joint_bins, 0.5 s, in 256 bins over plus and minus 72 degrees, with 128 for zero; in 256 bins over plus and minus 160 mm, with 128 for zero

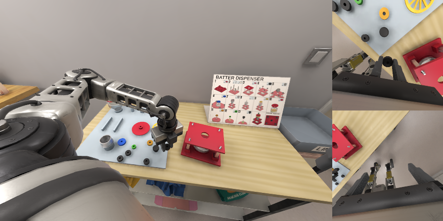R joints 116 48 -93 115 -67 97 -112, 365 -172 329, 0 0 -100, 0 -100 0, 110. L joints 78 63 -95 131 -104 82 136, 320 220 115, 0 0 -100, 92 -39 0, 26. Torso joints 467. Base. Head 39 39. Camera 107 54 531, 60 49 -63, 63 -78 0

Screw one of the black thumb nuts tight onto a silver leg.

128 128 128 128 128 128 128 255 137 97 137 93 143 137 151 36 129 128 128 128 128 128
